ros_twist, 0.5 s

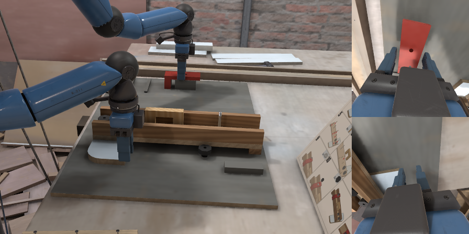R 360 40 879, 0 -1 -100, 14 -99 1, 29. L 376 640 870, 0 0 -100, 15 -99 0, 64. Base. Camera 654 -749 1411, -19 87 -46, 98 22 2

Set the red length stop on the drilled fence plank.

right_twist: {linear: {x: 0.000, y: 0.000, z: 0.000}, angular: {x: 0.00, y: 0.00, z: 0.00}}
right_gripper: {position: 0.029}
left_twist: {linear: {x: 0.001, y: 0.001, z: -0.006}, angular: {x: 0.01, y: -0.01, z: 0.00}}
left_gripper: {position: 0.021}
cmd_vel: {linear: {x: 0.000, y: 0.000}, angular: {z: 0.000}}
